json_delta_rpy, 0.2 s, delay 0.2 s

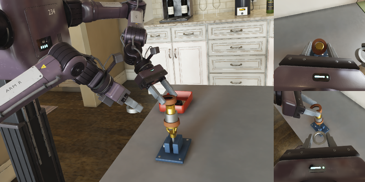R 433 -33 234, 39 54 -74, 81 -58 0, 47. L 507 87 211, 67 -28 -69, -39 -92 0, 52. Base. Camera 786 -729 582, -41 84 -36, 91 39 -13

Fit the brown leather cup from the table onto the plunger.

{"right": {"grip": 0.33}, "left": {"position": {"x": 2.9, "y": -2.8, "z": -8.0}, "grip": 0.44}}
